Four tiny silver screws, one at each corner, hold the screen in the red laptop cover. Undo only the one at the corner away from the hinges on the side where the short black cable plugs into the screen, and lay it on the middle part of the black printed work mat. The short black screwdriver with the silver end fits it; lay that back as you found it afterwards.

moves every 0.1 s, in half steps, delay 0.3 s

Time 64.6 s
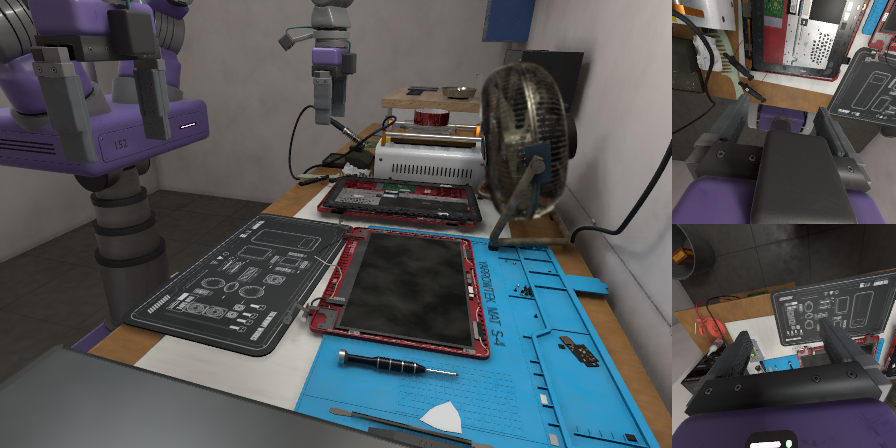C524 R452525349500600500528500596094e398430386 L503534455500600500472500404094e450437491

hold
R508502502499500498500
R517502506500500496497
R535508513498498492500
R553514516497498486494
R569522521495498482500
R578528525495498480497
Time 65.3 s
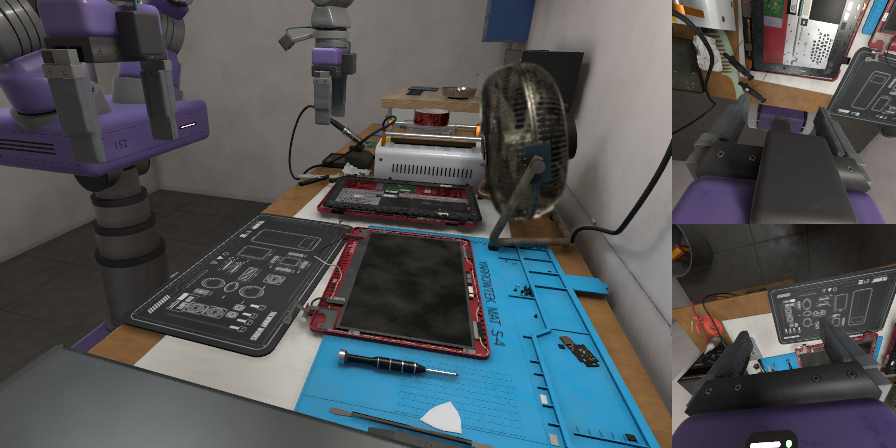C524 R455525350502600500528500596094e398430386 L503534455500600500472500404094e450437491

R582534527494498478500
R585538528494498478500
R585546528494498478500
R584552526494498478495
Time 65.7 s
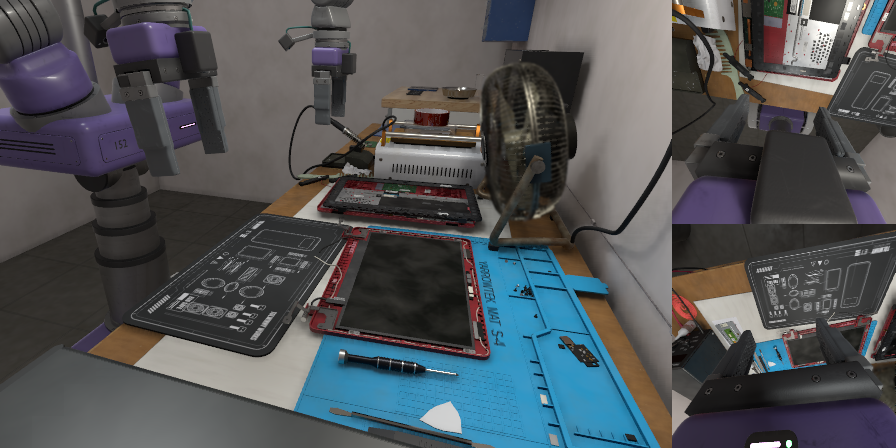C524 R470531355516599496526499597085e404432386 L503534455500600500472500404094e450437491

R584560526493498476500
R584568526493498476500
R578570525493498479500
R570570522494498481500
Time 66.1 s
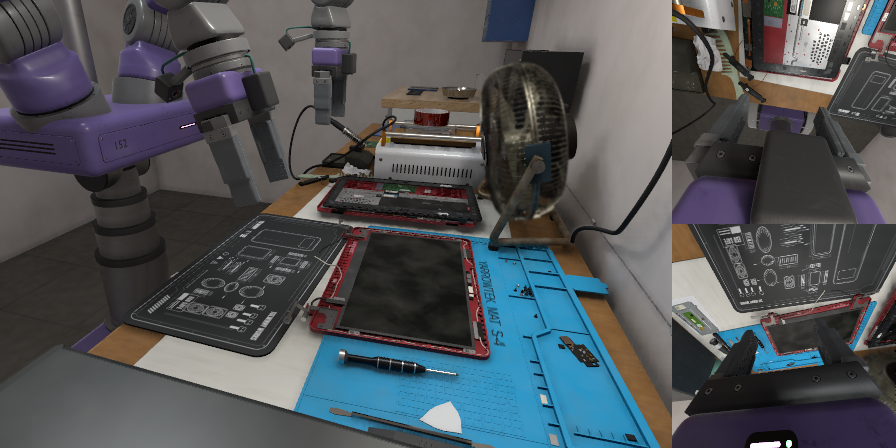C524 R488541361531595493524499597080e413438386 L503534455500600500472500404094e450437491

R555558517496500484500
R539542512496500489497
R522524506
hold
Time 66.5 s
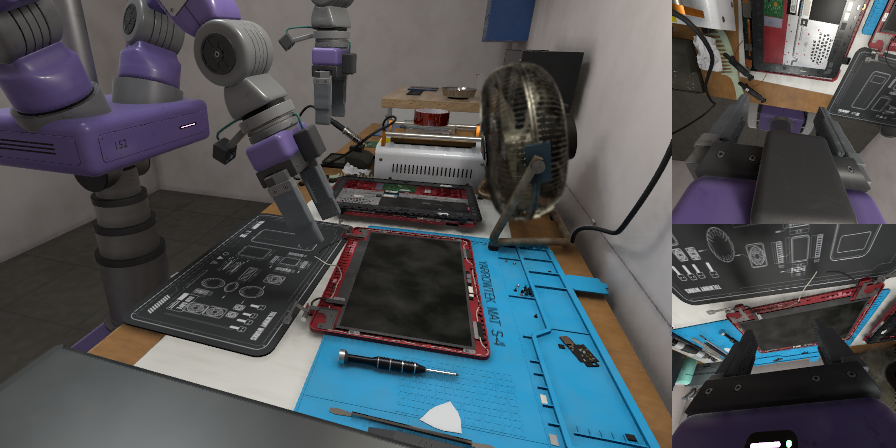C524 R504556366545589490523500597080e426450388 L503534455500600500472500404094e450437491

hold
hold
R500500500
hold
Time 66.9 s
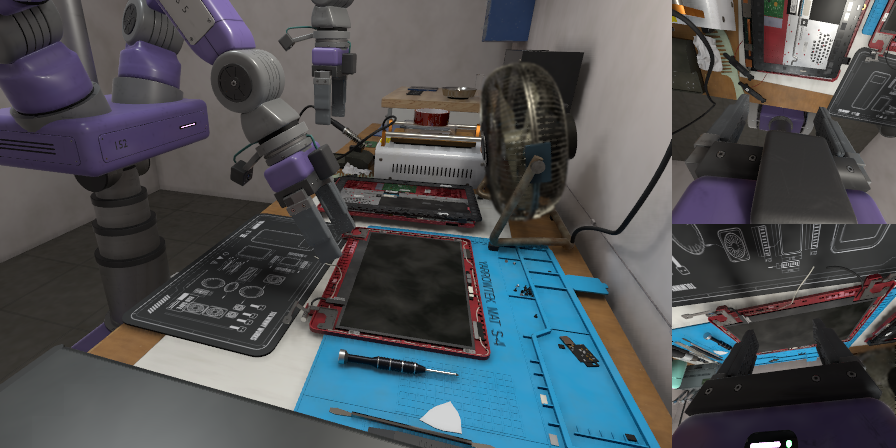C524 R508561368548587488523500597077e431455390 L503534455500600500472500404094e450437491

hold
R500502500
R503514496502498499500
R508528493
R509536492500498500500
R511536496
R508530498
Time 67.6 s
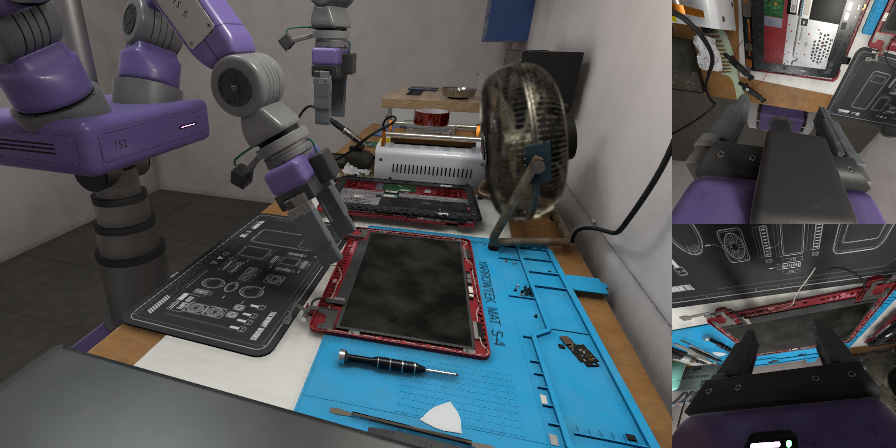C524 R509563367549587489522500597077e431456389 L503534455500600500472500404094e450437491

R504524500
R501516502
R498512501
hold
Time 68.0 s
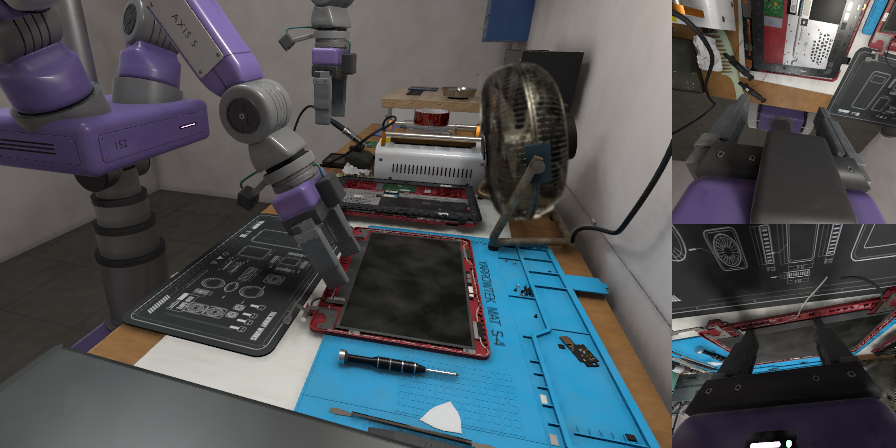C524 R511570366549587489522500598077e433463387 L503534455500600500472500404094e450437491

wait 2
R498502501
R494500501
R487500505500502500500
R479500507
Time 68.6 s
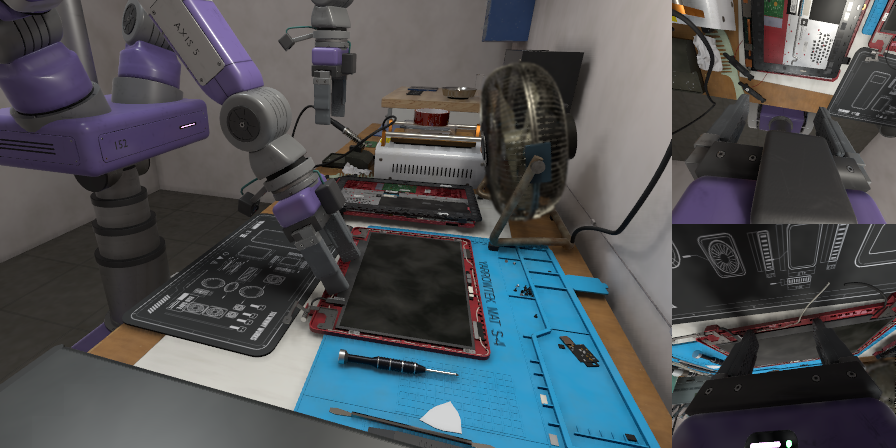C524 R511571366549587489522500598077e434465387 L503534455500600500472500404094e450437491

R470500512500504500500
R463500516501506502500
R457500522501508502500
R451500523500508500500
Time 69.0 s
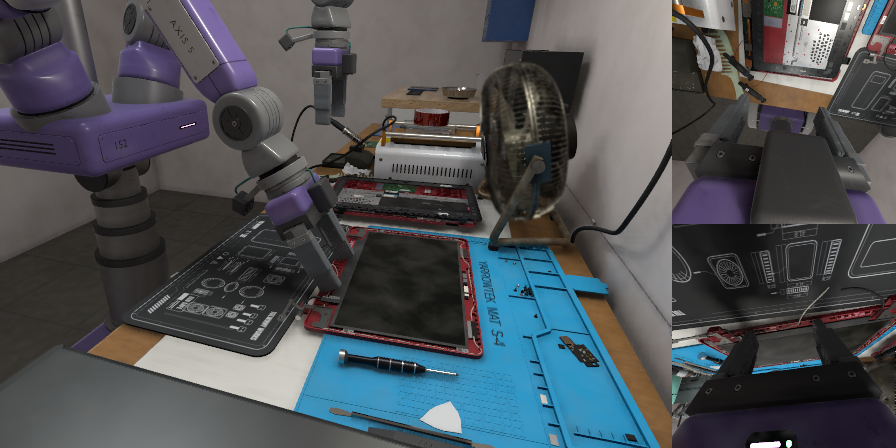C524 R508571368549586488523500597077e434463388 L503534455500600500472500404094e450437491

R448500525500508500500
R449502524500510500500
R449502524501510502500
R448500522499508503500
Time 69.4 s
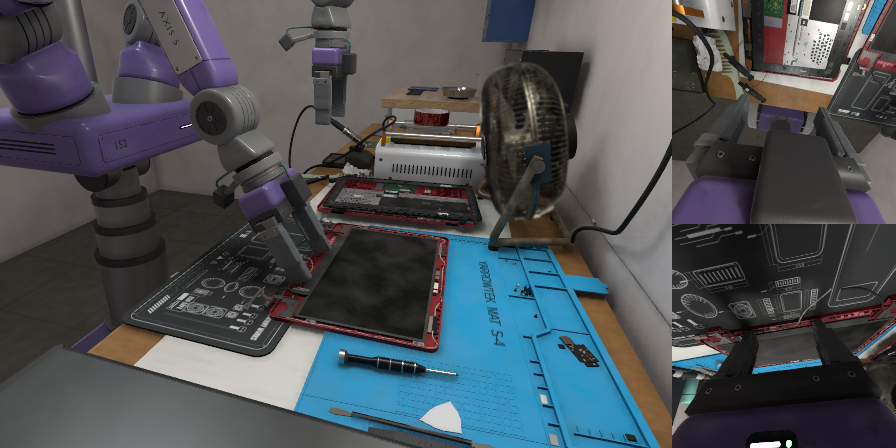C524 R498571372548586486529500596077e434457392 L503534455500600500472500404094e450437491

R448500522499508503500
R449500524500508500500
R449502524500508500500
R449502524501508502500
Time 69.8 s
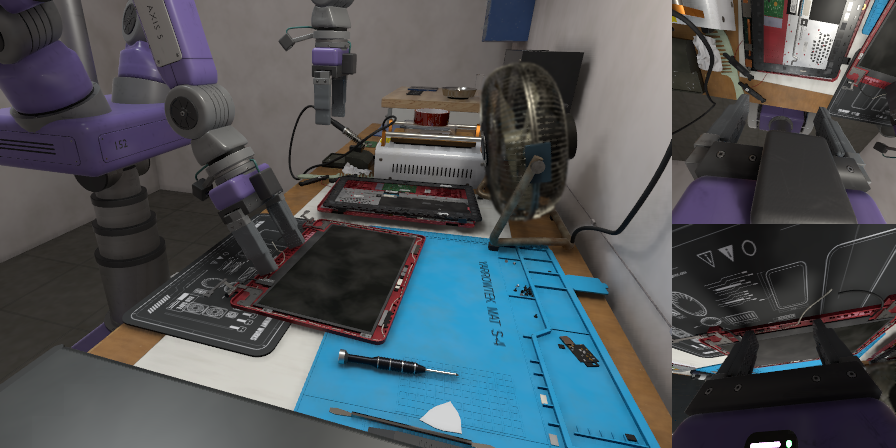C524 R487571377547586482536500593077e434451398 L503534455500600500472500404094e450437491

R454502524501508502500
R461502520501506502500
R471502514501504502500
R480502509500504500500
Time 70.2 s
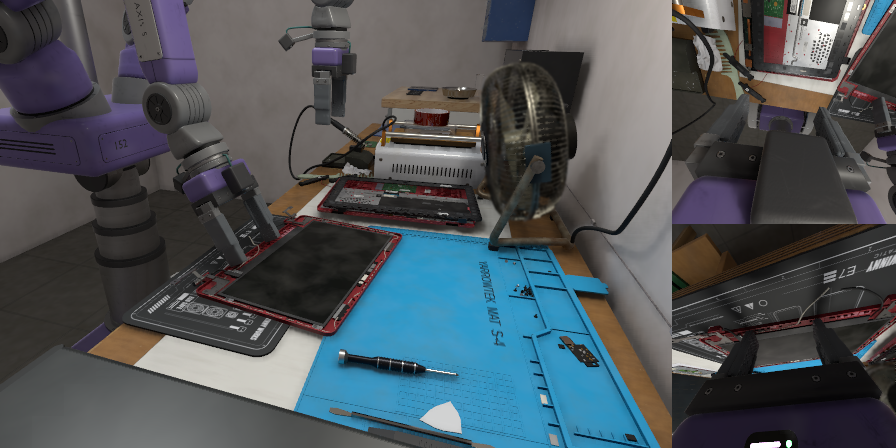C524 R476571382546586479542500591077e433448402 L503534455500600500472500404094e450437491

R490502506
R497502502501500502500
hold
hold
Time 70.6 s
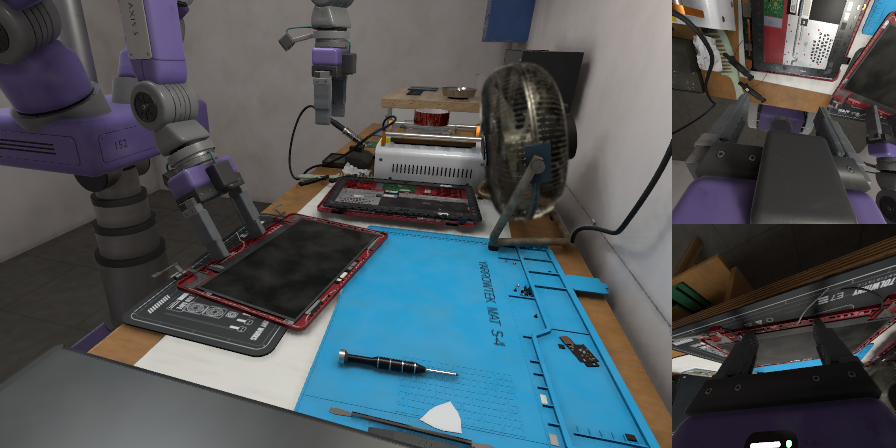C524 R470571385545586477545500589077e433447405 L503534455500600500472500404094e450437491

R498498501501502502500
R500492500503504501500
R503482501505510497500
R506476499510518494500
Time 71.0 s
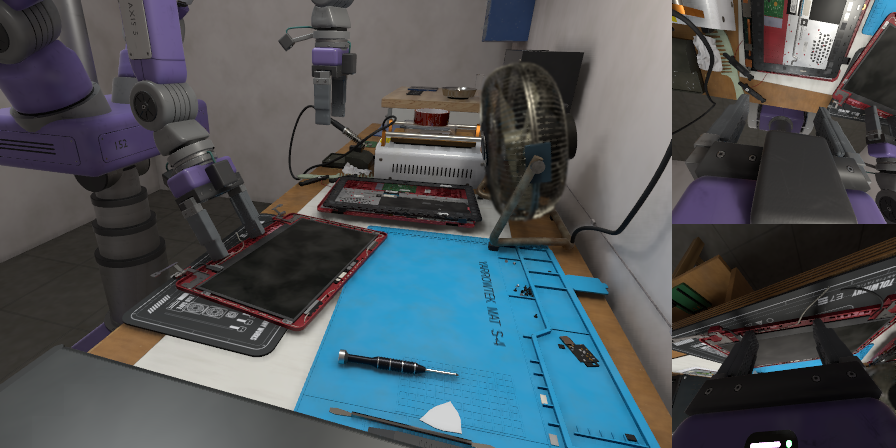C524 R470571385545586477545500589077e433447405 L503534455500600500472500404094e450437491

R509476495517532490500
R513478486524546489497
R520480475534562483500
R526484465541576479500
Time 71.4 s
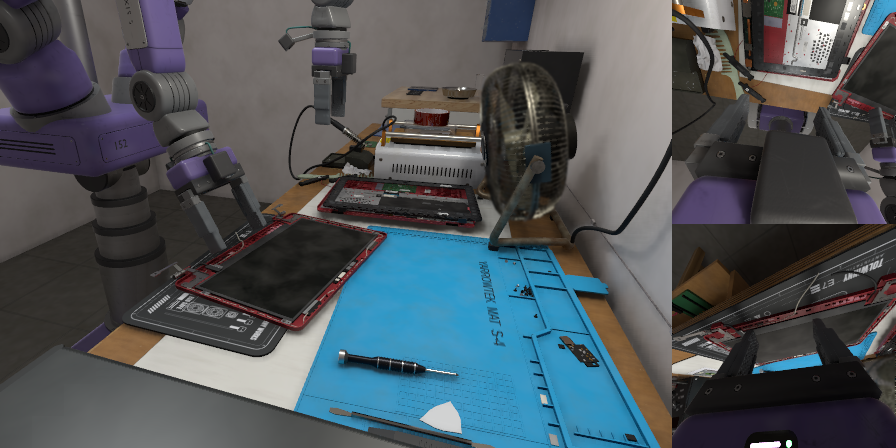C524 R471567384545587478554493584077e431444404 L503534455500600500472500404094e450437491

R524488461539572480496
R521490468534560483500
R520492470532554484500
R519492469531554485495
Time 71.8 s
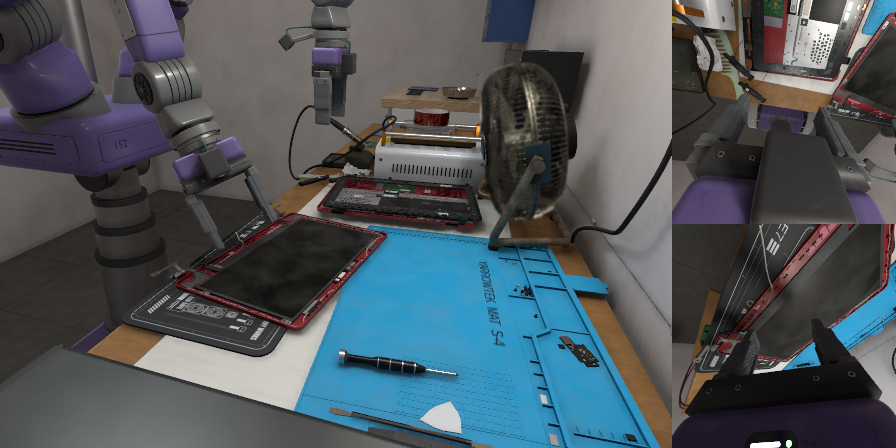C524 R475563379545587478584467543070e425442397 L503534455500600500472500404094e450437491

R520494466532554487500
R523494467532552487500
R522494465532552487500
R522494462532556487495
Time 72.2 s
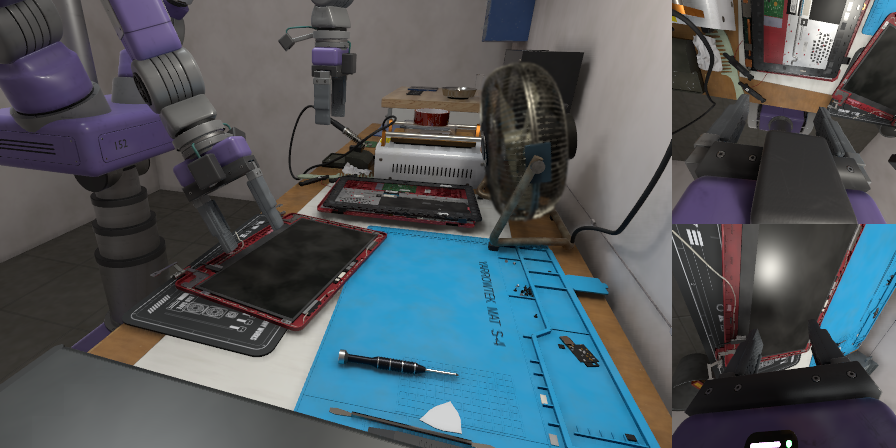C524 R479562372546587480588453496065e421443389 L503534455500600500472500404094e450437491

R530496451540568485500
R539496439546578481496
R542498433544572480500
R543498434538562478495
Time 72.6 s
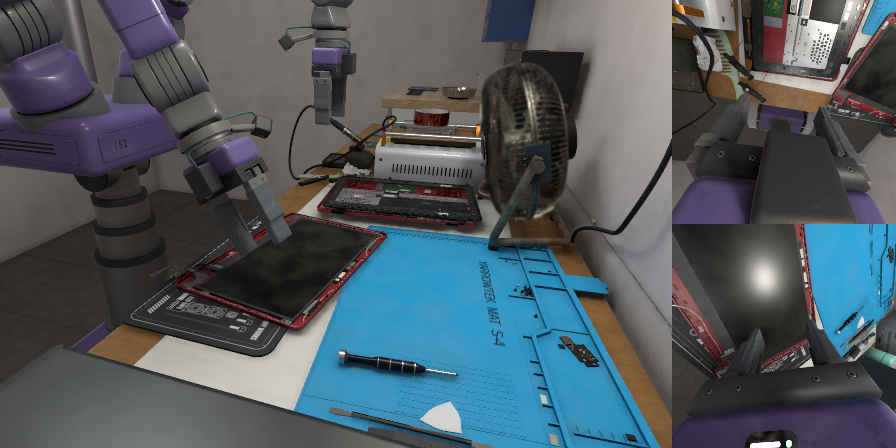C524 R485560364546587482571452449060e419445384 L503534455500600500472500404094e450437491

R544500436534554474500
R546502435530548467495
R546502435527538462500
R544500436523530459496
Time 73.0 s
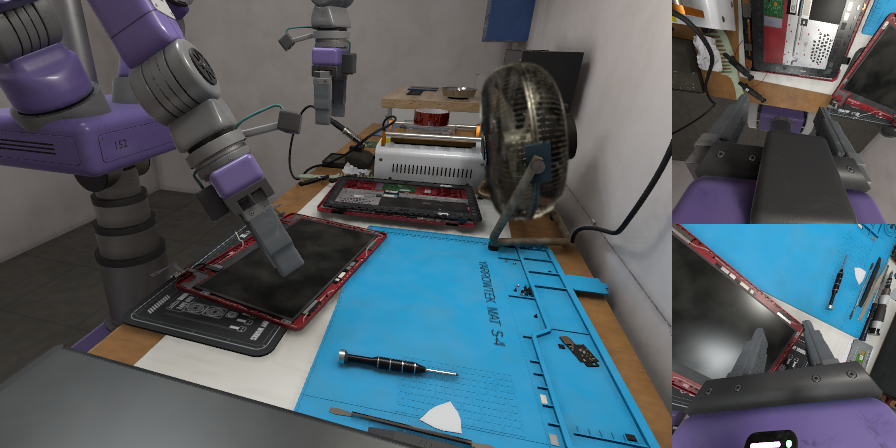C524 R494560349551585485526468409051e421452381 L503534455500600500472500404094e450437491

R545496438520524459500
R545496438519520457500
R536498445516514463500
R522498458510508474500
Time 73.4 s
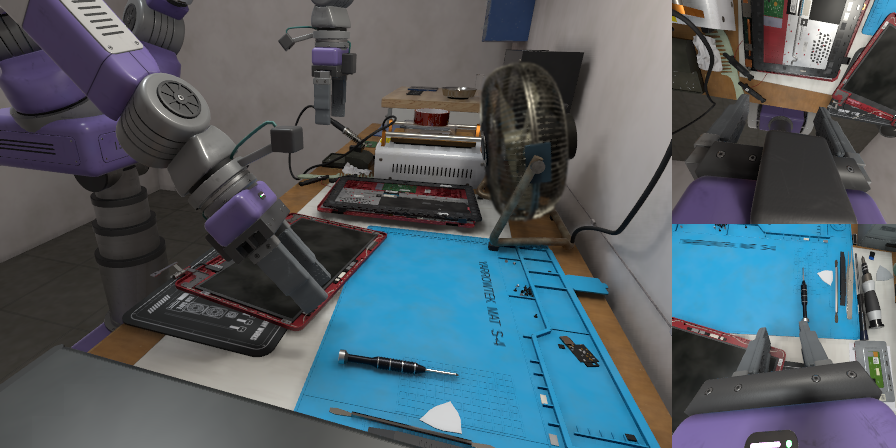C524 R504561336568571485493486401042e412467365 L503534455500600500472500404094e450437491

R515496478503504485500
R507500492501502493497
R502500499499500498497
R501500502498498501497
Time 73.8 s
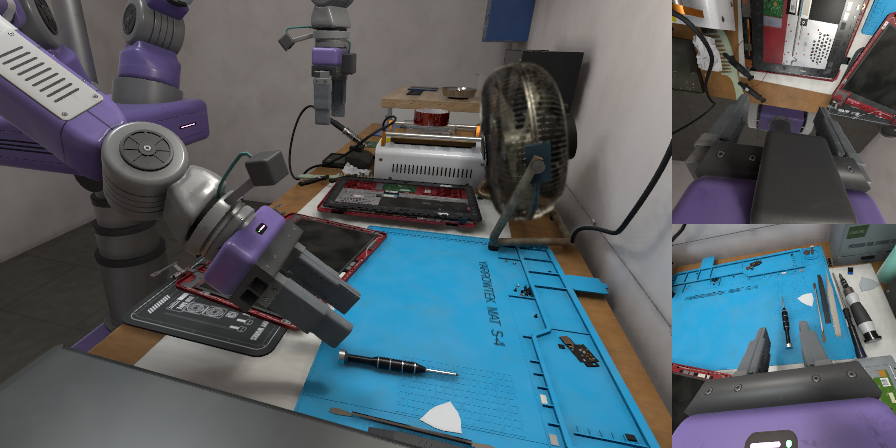C524 R511561326582556485482500402042e403487356 L503534455500600500472500404094e450437491

R501498502
R500500500500500500500
hold
hold
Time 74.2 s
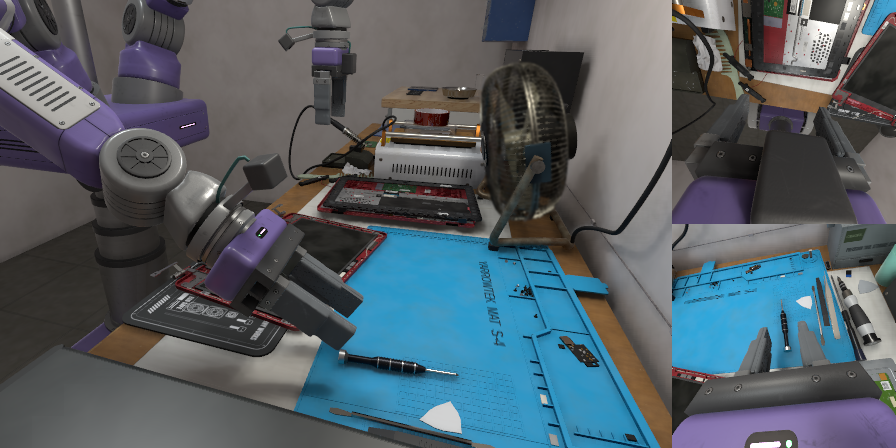C524 R511560326582555485482500402039e402490356 L503534455500600500472500404094e450437491

hold
R515508498500500500488
R534518495500498500483
R551530492
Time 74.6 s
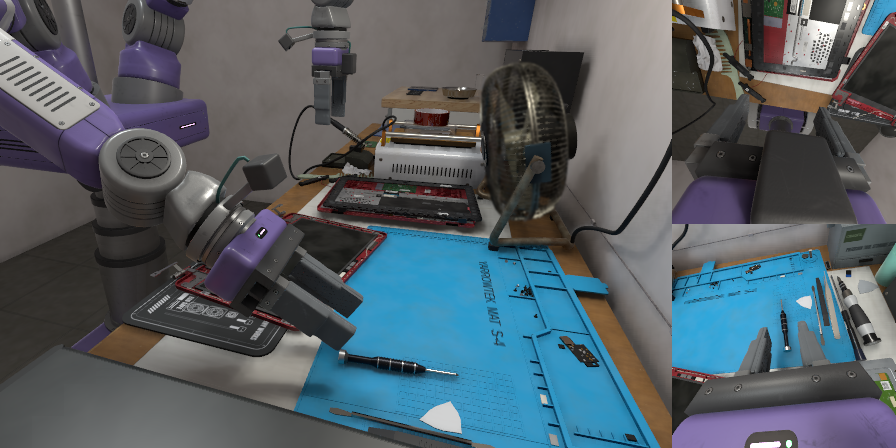C524 R511561326582555485481500402039e402490355 L503534455500600500472500404094e450437491

R554536490
R543532494
R525528495
R511522496
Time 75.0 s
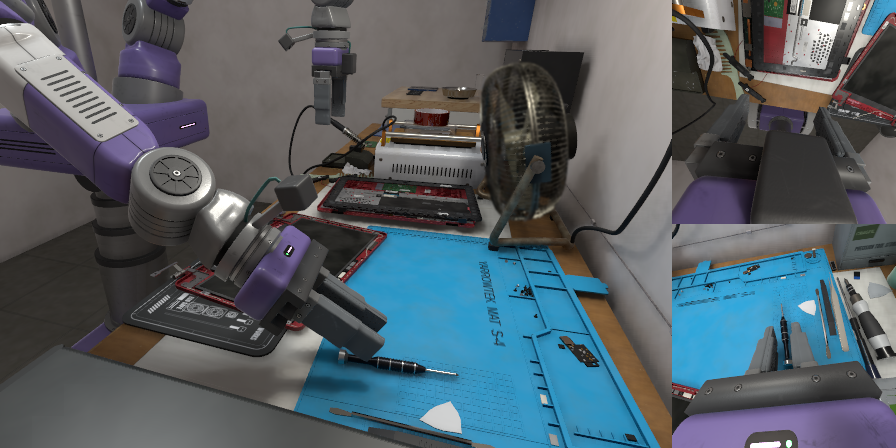C524 R519565324582555486483500402022e412493360 L503534455500600500472500404094e450437491

R504514500
hold
R500504500500500500500
R499504498
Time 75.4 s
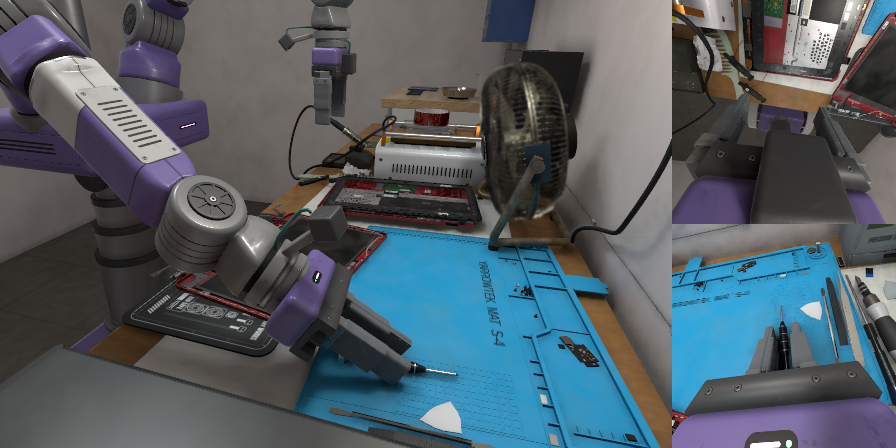C524 R524571324582555486483500402022e421500367 L503534455500600500472500404094e450437491

hold
R498504501500500500478
hold
hold
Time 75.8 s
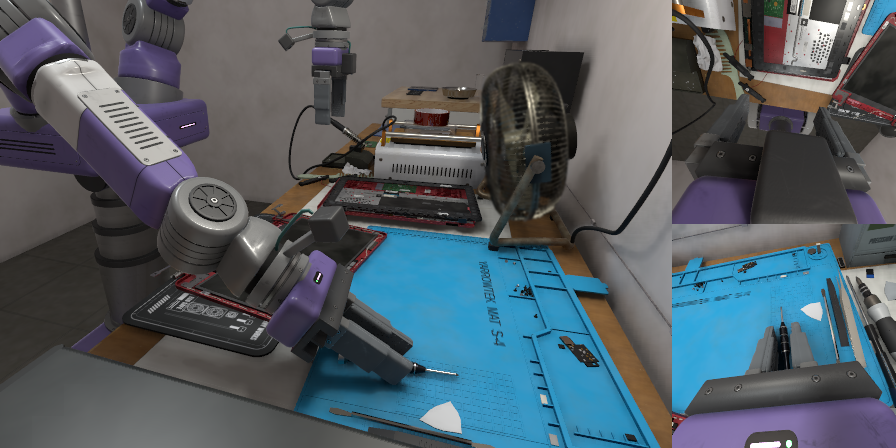C524 R524571324583554485483500402022e422501368 L503534455500600500472500404094e450437491

hold
hold
hold
hold
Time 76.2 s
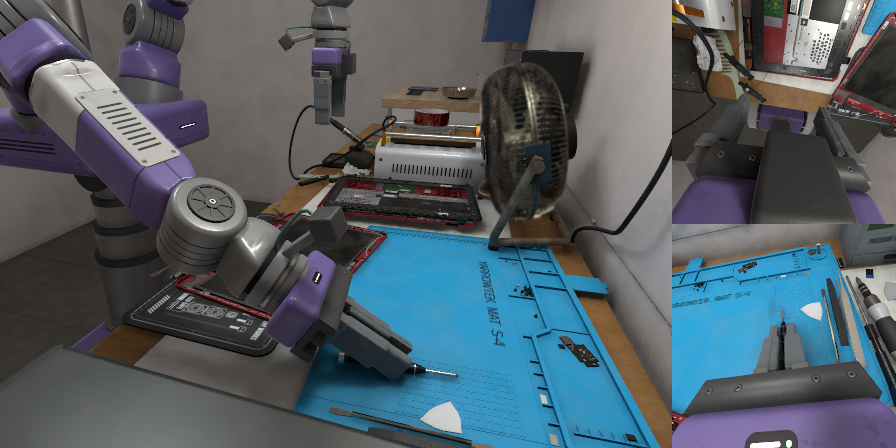C524 R524571324583554485483500402010e421501367 L503534455500600500472500404094e450437491

hold
R497500499
R497492499
R496482500501500502500
R492472502
R487464505499498503500
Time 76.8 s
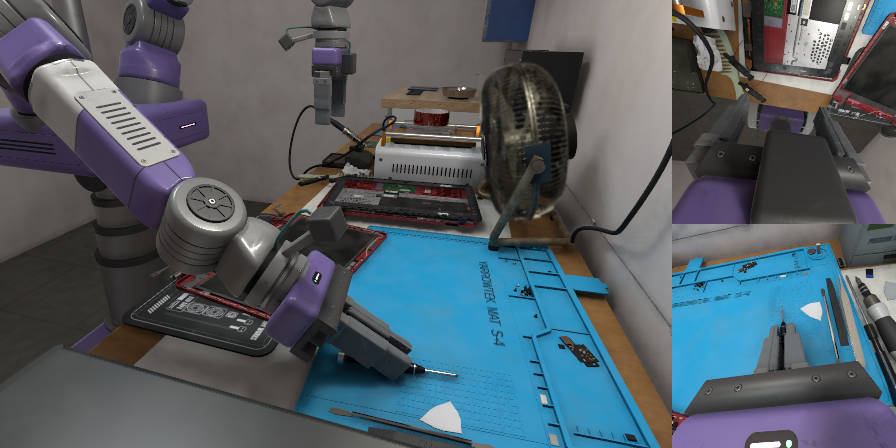C524 R524571324583554485483500402009e421501367 L503534455500600500472500404094e450437491

R484462512500498504500
R483458530502492508500
R482456554501486511500
R482456579501480513500
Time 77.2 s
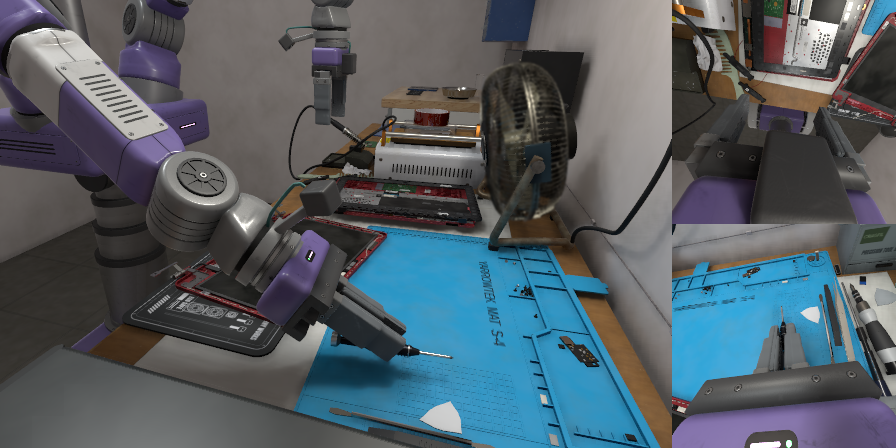C524 R522564324582556486483500401009e419494365 L503534455500600500472500404094e450437491

R479458597502474515500e492414514 L500500500500502500496
R479458613503468517500e501412527 L499502498497510502500
R476460621501464518500e511412540 L497504495492520502488
R477464626498462517500 L495506491488534502500
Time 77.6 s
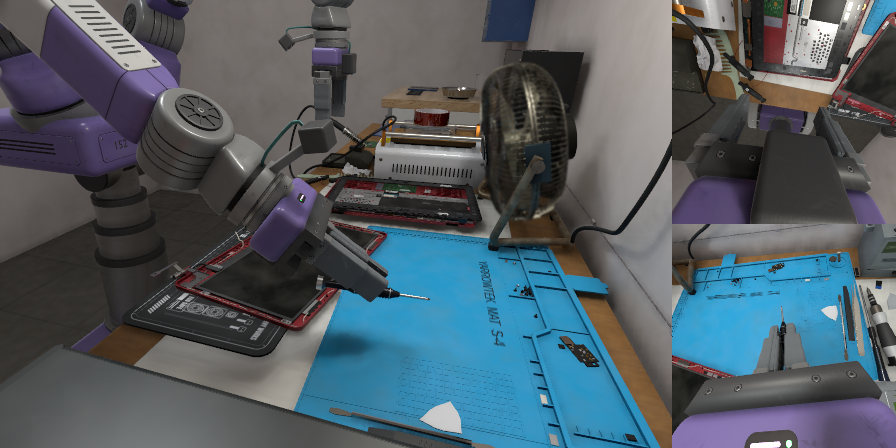C524 R518555338578562495495499400009e416478364 L503534455500600500472500404094e450437491

R476470624496460518500 L492508486481550504482
R475480618496462518500 L492512482476562502500
R474486609495464516500 L492512482472566500489
R475490602494464515500 L492512482470568496500
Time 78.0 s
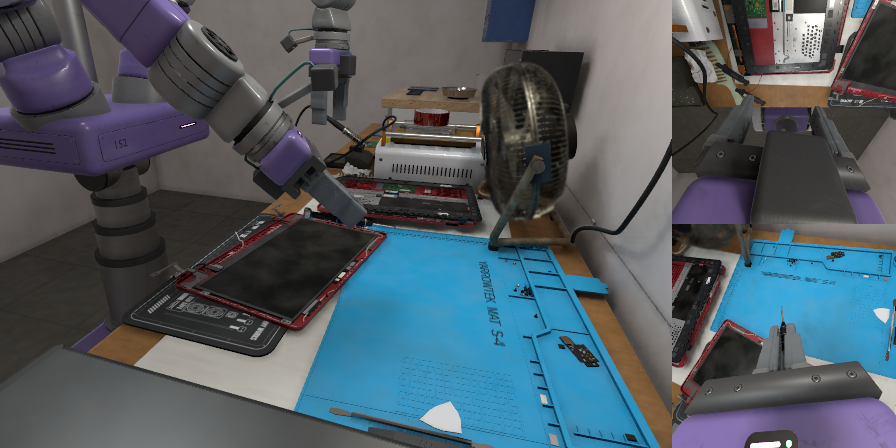C524 R512547363569571514521499402009e416460371 L502535453497600493454493412075e452437494

R473492595494462515500 L492510482469570494488
R474496593493462516500 L491510480469568490500
R476496592492462514500 L491510480467566486489
R473496591491460512500 L489512481466566485500
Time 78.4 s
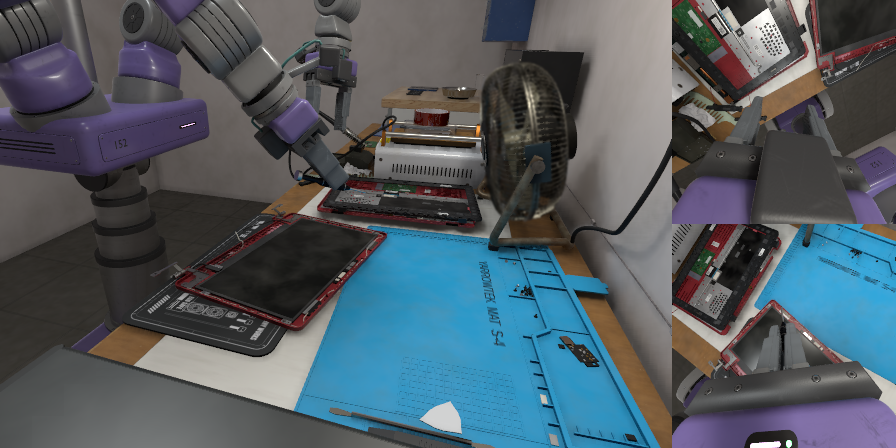C524 R507544386554579528546499411009e419449381 L501538449491597476417479448053e457441503

R470496590490458510500 L490512483465564483491
R472498589490458510500 L491508484466558480500
R473498586490458510500 L493506488469548481497
R474500579489460509500 L494506490478536485500
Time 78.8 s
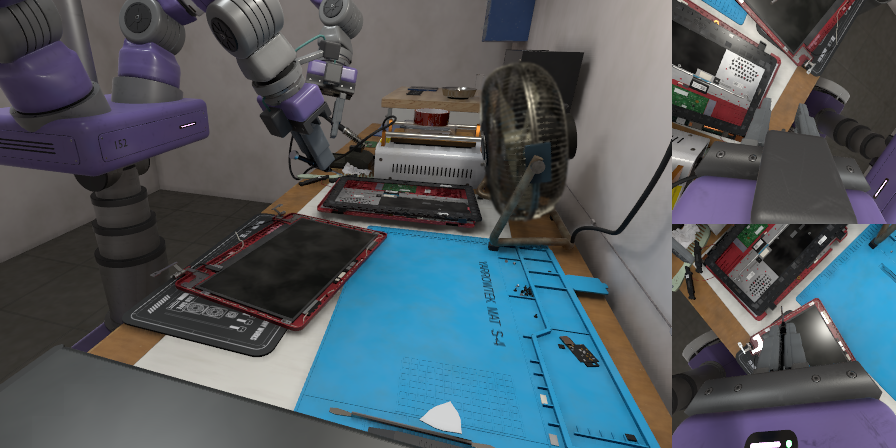C524 R501543406537586536570500429009e423443391 L499540445484590459402482500029e463447514

R477500568490464506500 L495506491485524490500
R482500549493474504500 L497510490493512495500
R488500532497482502500 L495518487
R494500515 L493532479
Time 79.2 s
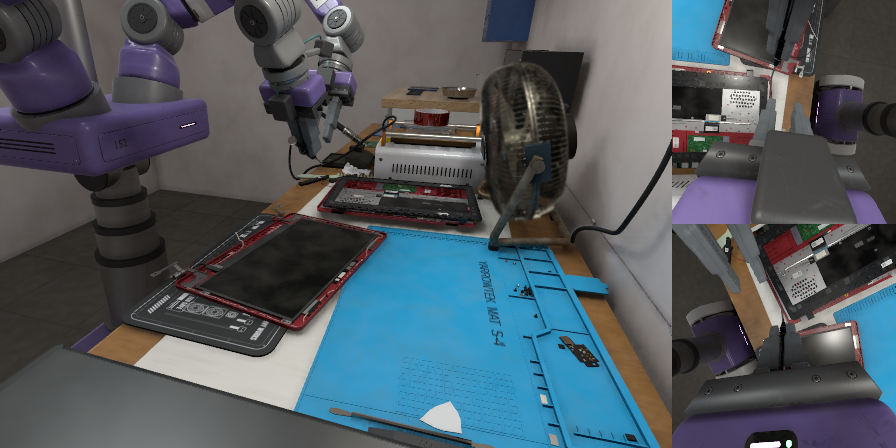C524 R495542424520591537589500454009e426440401 L497542442480583448406498534024e467455522

L489544472
R502500499500500500500 L491538475
L493524483
L497512495
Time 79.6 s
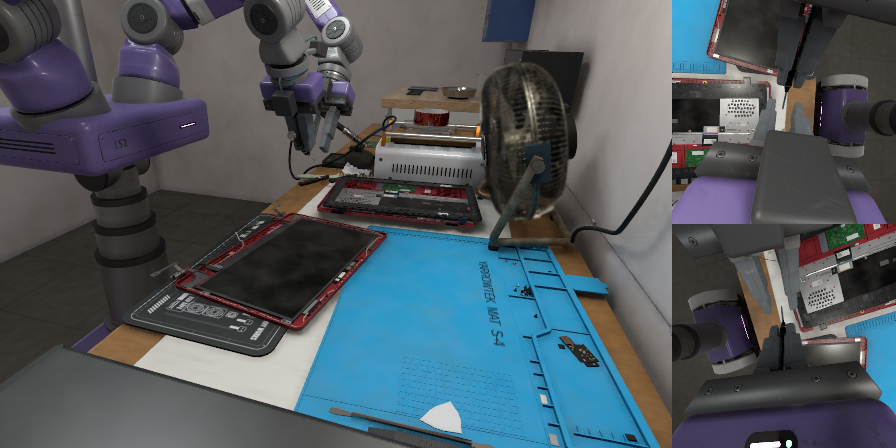C524 R492543430514592537593500464009e428439406 L496547439479582447407500537024e469459521

hold
L500500500
hold
L500500500500500500476
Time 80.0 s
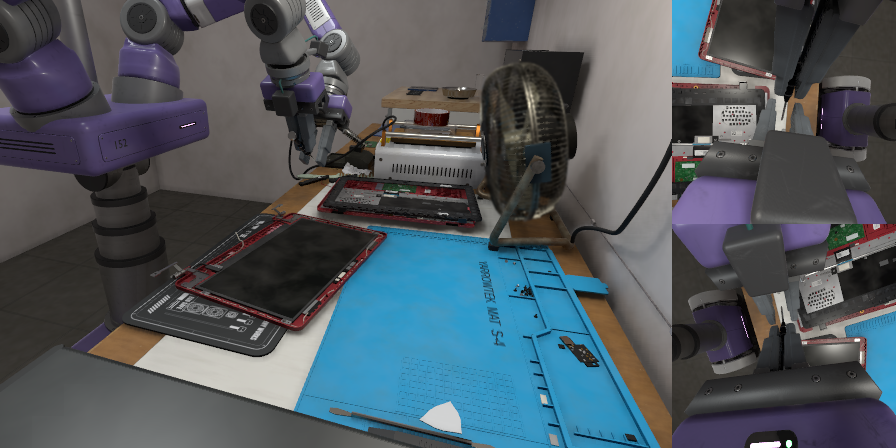C524 R492543430514592537593500464009e428439406 L495552436479582447407500537024e471462518

hold
hold
hold
hold
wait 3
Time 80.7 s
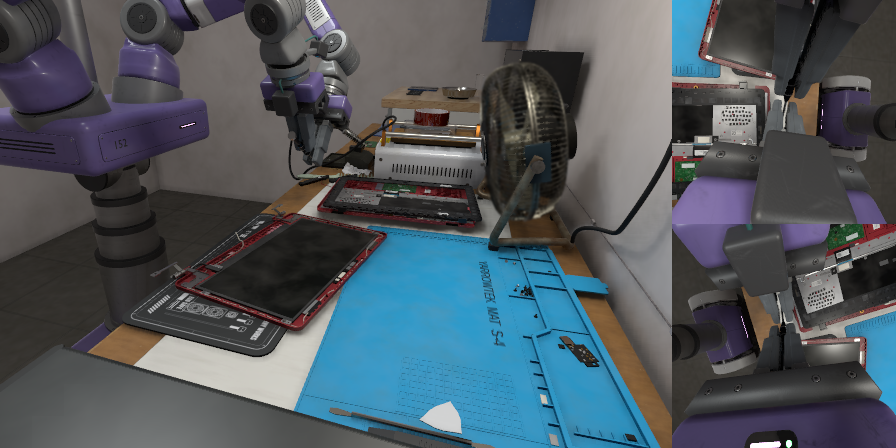C524 R492543430514592537593500464009e428439406 L495552436479582447407500537003e471463518

R500500500500500500512
hold
hold
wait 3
R499502503513500495500
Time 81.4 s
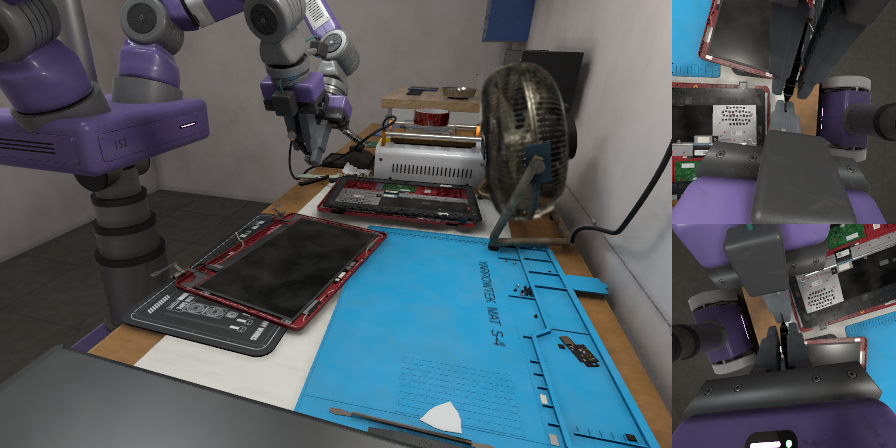C524 R492543430514592537593500464021e428439406 L495552436479582447407500536001e471462518

R499508503538500486500
R500510500554500478500
R500512500558500477500
R503508505550500479500
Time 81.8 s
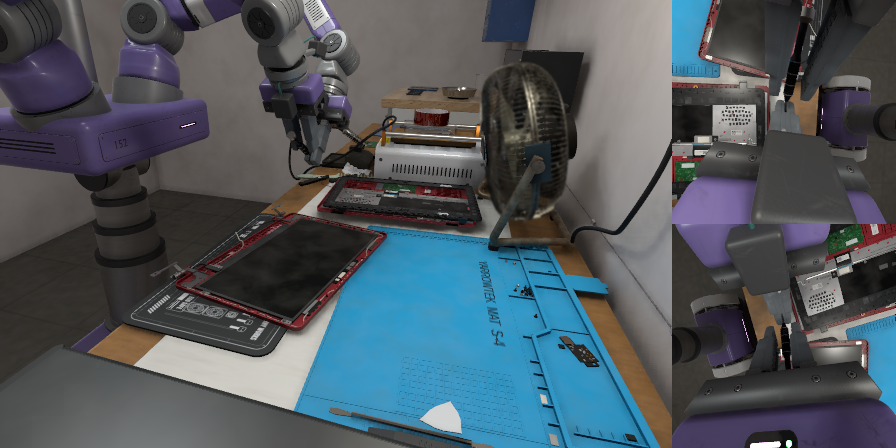C524 R492543431517589543593500464021e427440403 L495552436479582447407500537001e471462518

R505506509537500484500
R505506509520500491500
R504508511510500497500
R504508511
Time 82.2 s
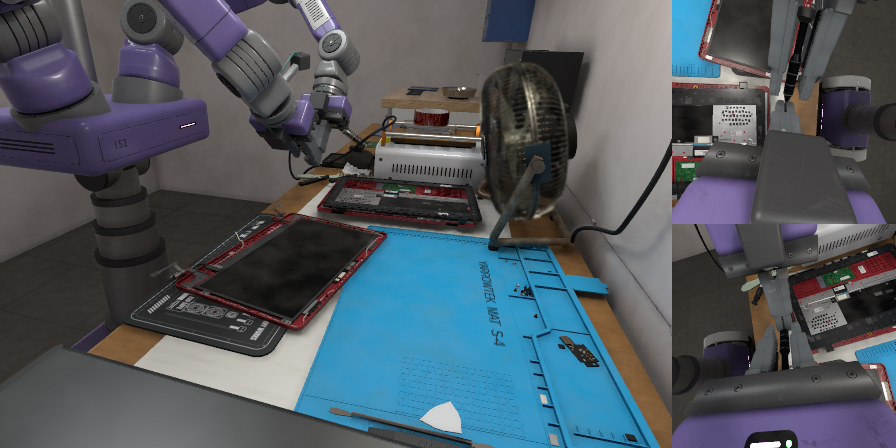C524 R493545431528563572593500464021e423455381 L495552436479582447407500537001e471462518

hold
R501502502500500500478
hold
hold
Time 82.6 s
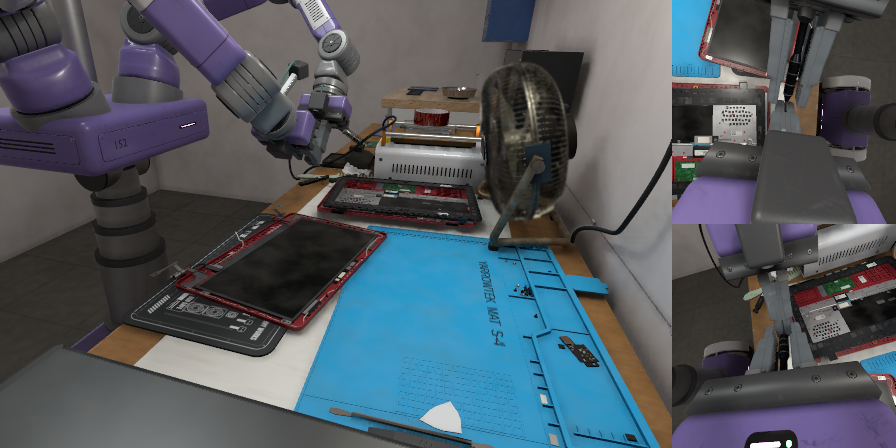C524 R494547433530557576593500464021e423461376 L495552436479582447407500537001e471462518

hold
hold
hold
hold
hold
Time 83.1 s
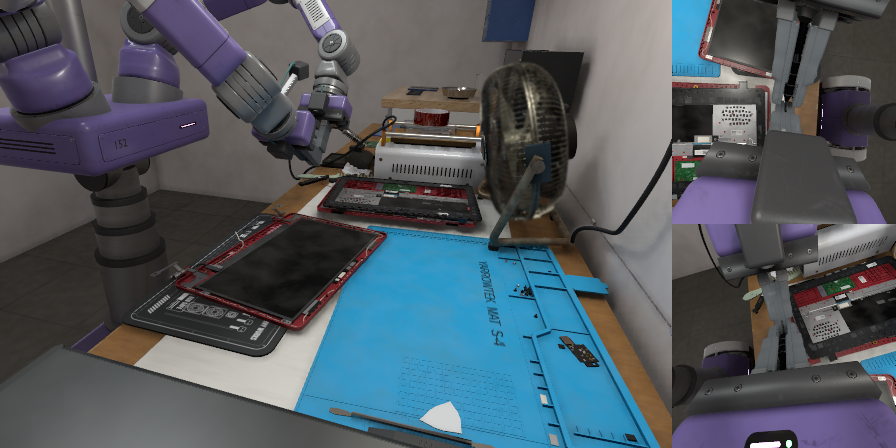C524 R494547433530557577593500464010e423461377 L495552436479582447407500536001e471462518

L499498498500500500523
hold
hold
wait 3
L501496506
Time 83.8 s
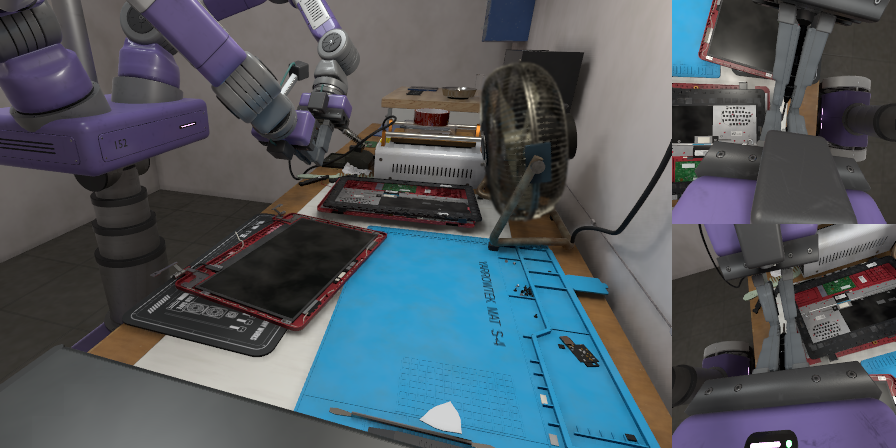C524 R494547433530557577593500464010e423461376 L495552435479582447407500536020e471462518

L504486511
L508470518
L511456528
R499500494497502504500 L512454530
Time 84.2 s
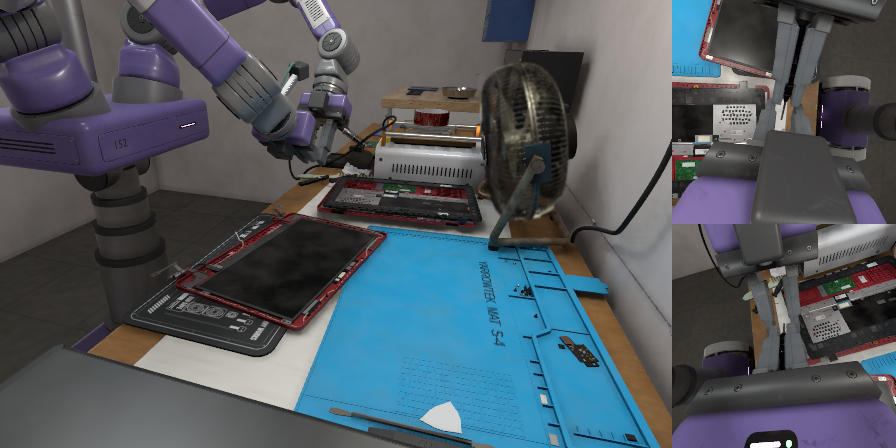C524 R494547433530557577593500464010e424461377 L495551436479582447407500536024e471462518

R498500480497506511500 L508464523
R500500463495514519500 L506480515
R500502443493520529500
R500504427491526537500
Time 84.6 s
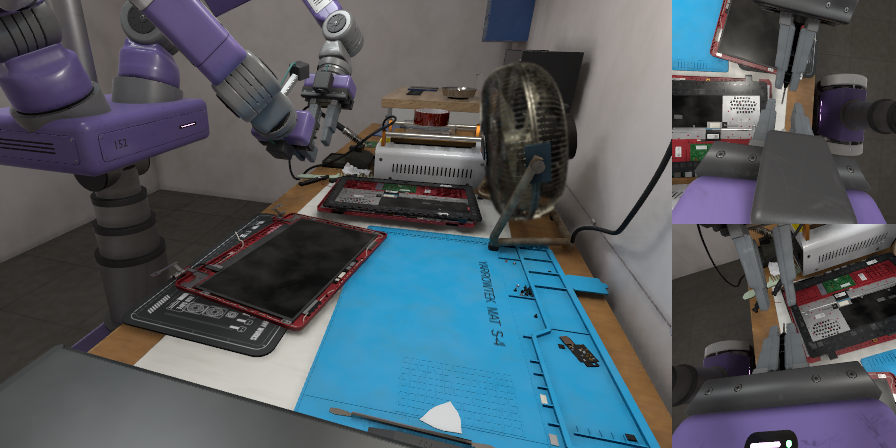C524 R494547432529559576593502463010e424461377 L497542442479582447407500536024e468457522

R499506413489532541500
R500506406485536543500e507480524
R498504402485540543500
R500504402484542541500
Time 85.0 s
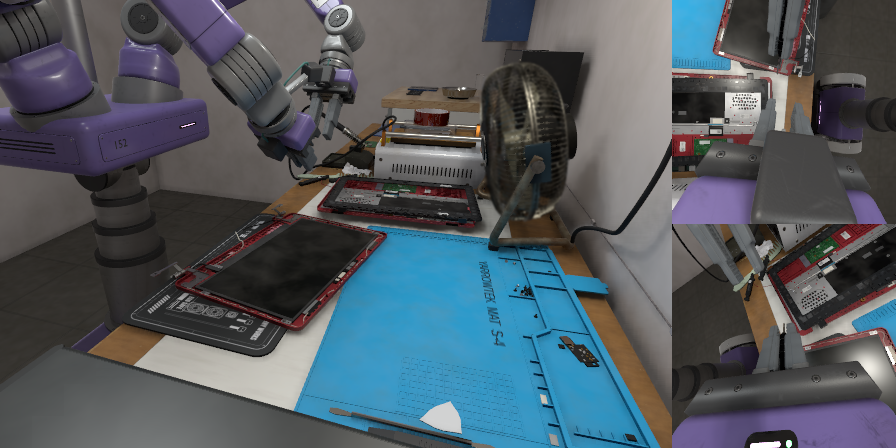C524 R494548419527569567583520447010e424456381 L497541443479582447407500536024e467456524

R500504402483544539500 L500498500
R499506397482546538500
R498508391481550536500
R497512385478554535500
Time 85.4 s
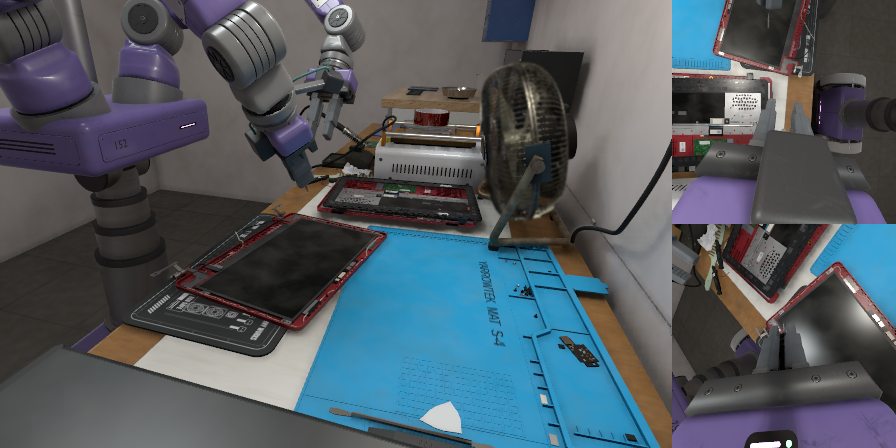C524 R493549397520583552554534423010e426452386 L497541443479582447407500536024e467456524

R497516377475556533500
R499520376475556528500
R499526381475556525500
R497528396477552520500
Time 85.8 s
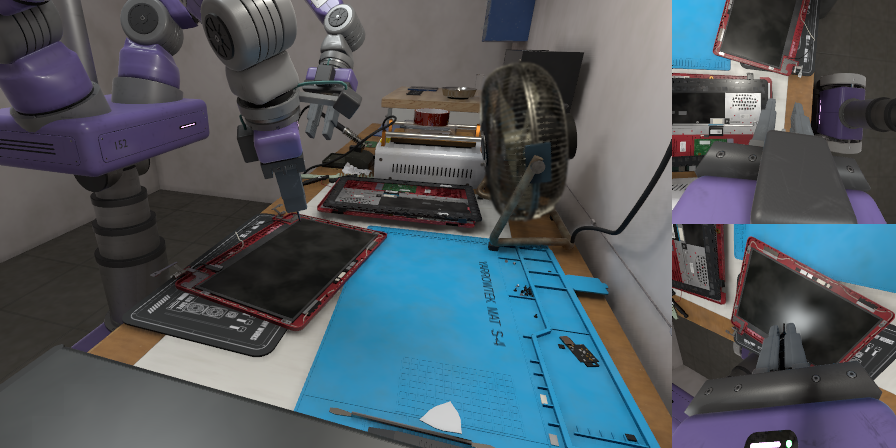C524 R493550373512594532511530405010e431456389 L497540443479582447407500536024e467456524

R498528419478546515500
R499528441481536511500 L500500500
R499528462485526506500
R499524478490518503500
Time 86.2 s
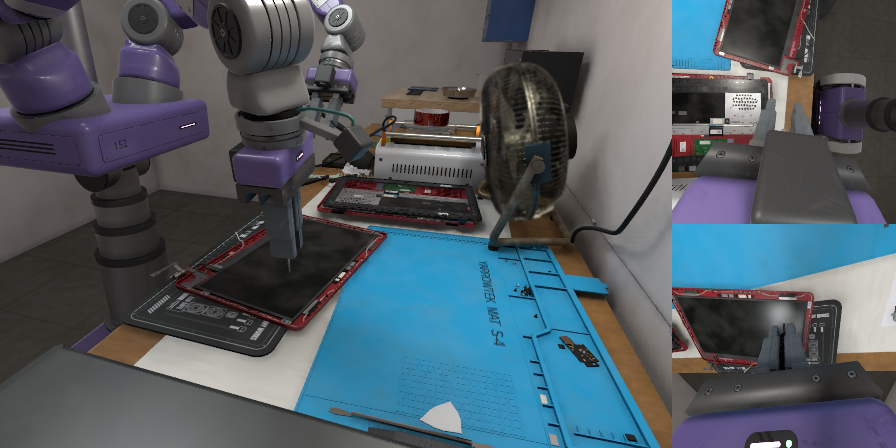C524 R493555349504599511469512406010e437469388 L497540443479582447407500536024e467456524

R499516489495512503500
R500510496497506502500
hold
hold
